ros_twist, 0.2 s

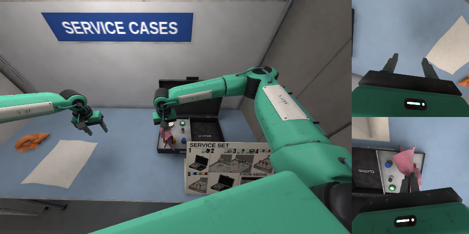R 538 -69 208, 0 -1 -100, 1 100 -1, 4. L 600 282 223, 1 0 -100, -3 100 0, 65. Base. Head -14 46. Camera 135 -23 721, 67 -17 -72, -25 -97 0

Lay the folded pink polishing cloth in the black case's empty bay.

right_twist: {linear: {x: 0.000, y: 0.000, z: 0.000}, angular: {x: 0.00, y: 0.00, z: 0.00}}
right_gripper: {position: 0.001}
left_twist: {linear: {x: 0.000, y: 0.000, z: 0.000}, angular: {x: 0.00, y: 0.00, z: 0.00}}
left_gripper: {position: 0.065}
cmd_vel: {linear: {x: 0.004, y: -0.123}, angular: {z: 0.07}}
head: {pan: 0.00, tilt: 0.00}
